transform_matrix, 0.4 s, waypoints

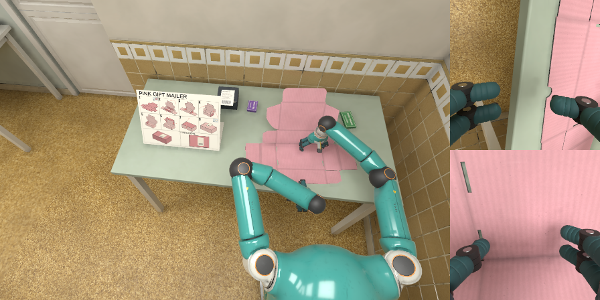R 670 -59 47, 9 1 -100, 0 100 1, 74, tips 0 -47 145, 12 45 146, -12 45 146. L 418 27 49, 50 1 -87, 87 -1 50, 46, tips 0 32 129, 12 -31 131, -12 -30 131. Base. Camera -15 318 1174, 51 5 -86, 4 -100 -3
right matrix: -0.996 0.001 0.094 0.670 0.003 1.000 0.014 -0.059 -0.094 0.014 -0.995 0.047; gripper: 0.074; thumb: 0.000 -0.047 0.145; index: 0.012 0.045 0.146; middle: -0.012 0.045 0.146
left matrix: 0.004 0.869 0.495 0.418 1.000 -0.008 0.005 0.027 0.008 0.495 -0.869 0.049; gripper: 0.046; thumb: 0.000 0.032 0.129; index: 0.012 -0.031 0.131; middle: -0.012 -0.030 0.131
base: 0.000 0.000 0.000

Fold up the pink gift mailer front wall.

right matrix: -0.995 0.004 0.103 0.674 0.006 1.000 0.018 -0.059 -0.103 0.018 -0.995 0.019; gripper: 0.075; thumb: 0.000 -0.046 0.145
left matrix: 0.005 0.869 0.495 0.418 1.000 -0.008 0.004 0.027 0.008 0.495 -0.869 0.049; middle: -0.012 -0.031 0.131
